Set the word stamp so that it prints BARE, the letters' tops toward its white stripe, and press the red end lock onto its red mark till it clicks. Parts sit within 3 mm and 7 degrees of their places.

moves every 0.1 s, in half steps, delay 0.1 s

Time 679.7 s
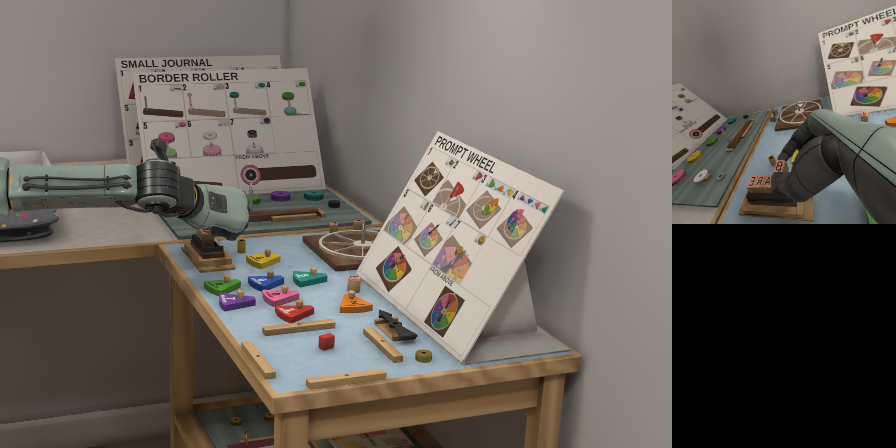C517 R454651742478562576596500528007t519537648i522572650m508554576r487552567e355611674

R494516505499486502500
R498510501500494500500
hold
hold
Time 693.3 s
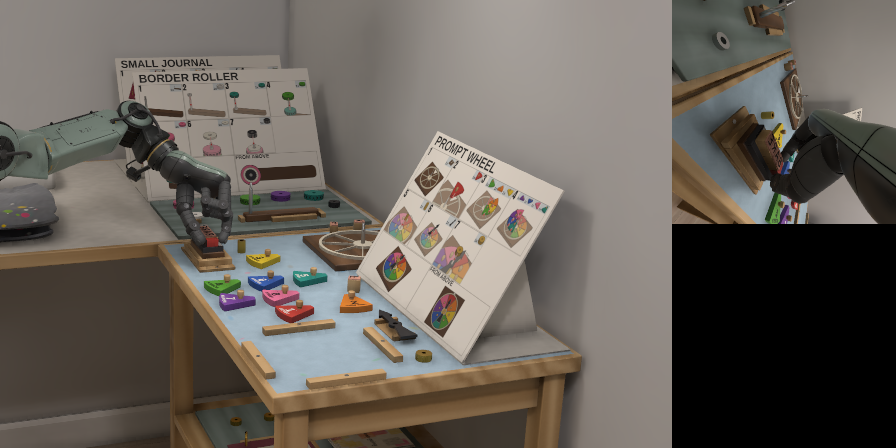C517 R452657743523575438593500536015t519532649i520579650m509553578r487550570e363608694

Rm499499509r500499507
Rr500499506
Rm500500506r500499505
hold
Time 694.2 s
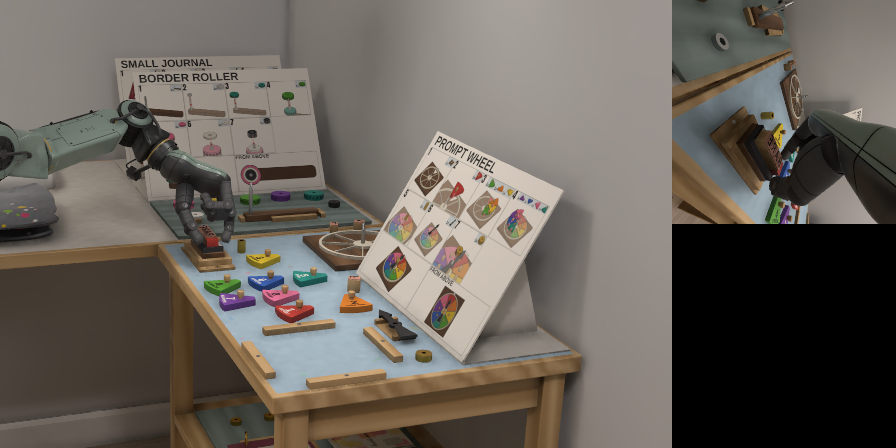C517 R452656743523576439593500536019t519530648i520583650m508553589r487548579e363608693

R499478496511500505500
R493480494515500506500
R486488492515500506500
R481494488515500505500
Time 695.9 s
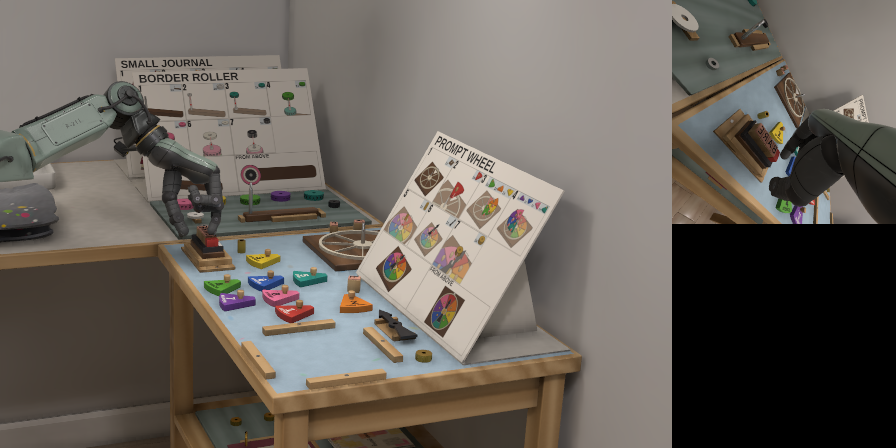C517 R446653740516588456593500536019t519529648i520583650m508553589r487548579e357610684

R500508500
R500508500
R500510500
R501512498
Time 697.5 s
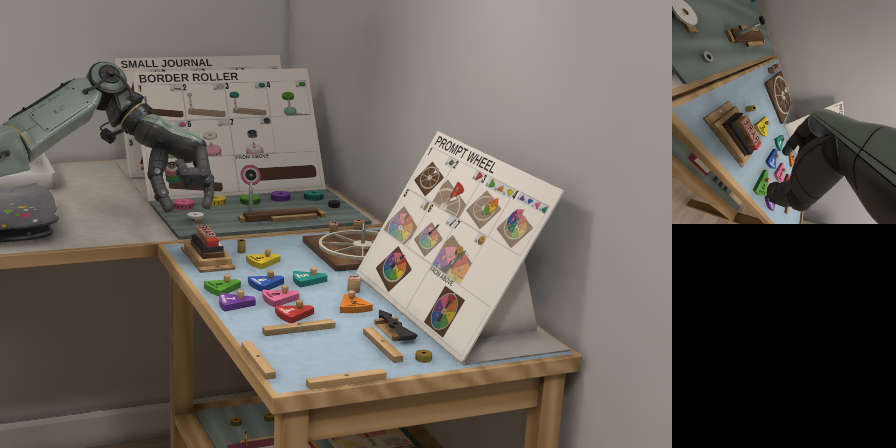C517 R440636736524576440593498535037t519518649i519595650m508553589r487548579e356610685

R465450484476502495500t500489500i500511500
R475462486484502497500t500492500i500507500
R484476491490502499500
R493488496
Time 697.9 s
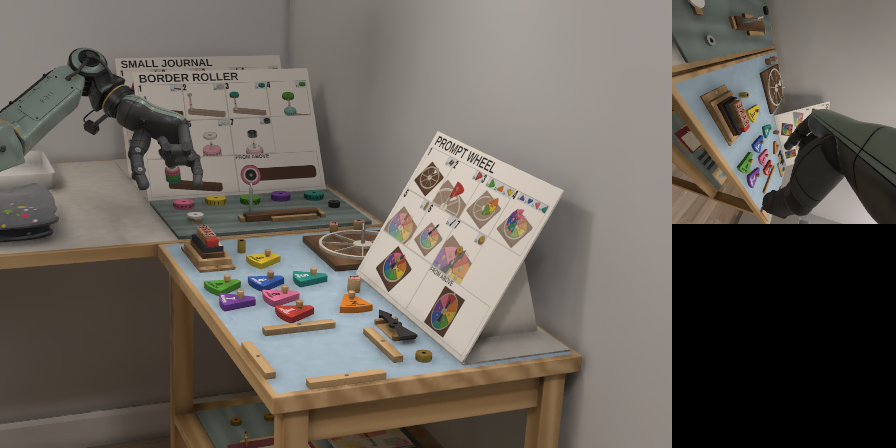C517 R434628733526568431594500535053t519507649i519605650m508553589r487548579e355610686

hold
hold
hold
hold
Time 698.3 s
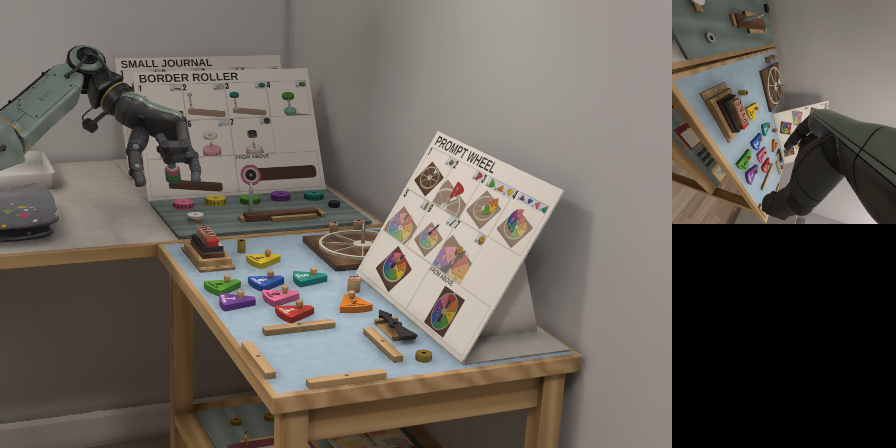C517 R434627733525567430594500534053t519506649i519605650m508553589r487548579e355610686

hold
hold
hold
hold
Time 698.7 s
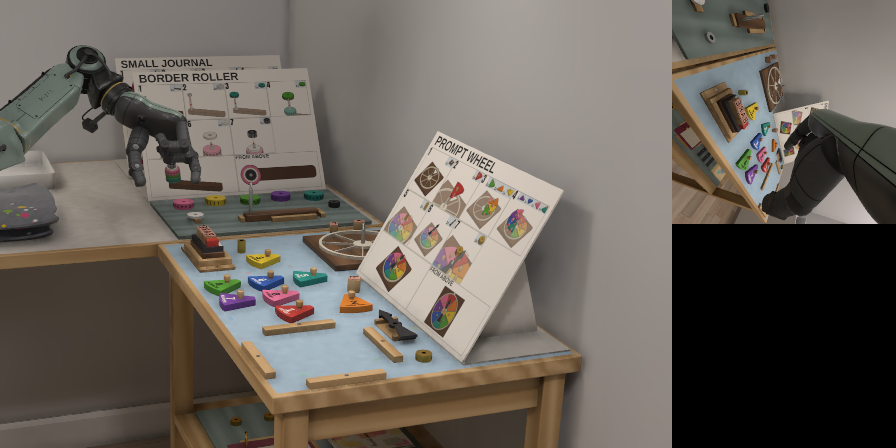C517 R434627733525567430594501534053t519506649i519605650m508553589r487548579e355610686

hold
hold
hold
hold
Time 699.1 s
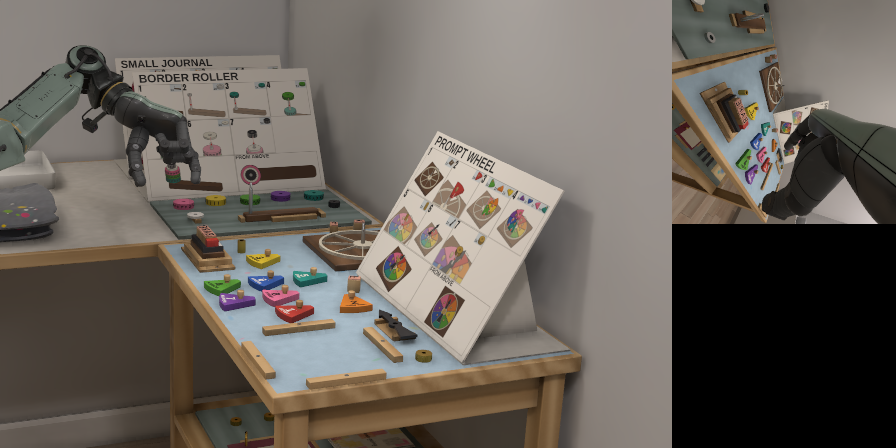C517 R434627733525567430594500534053t519506649i519605650m508553589r487548579e355610686

done
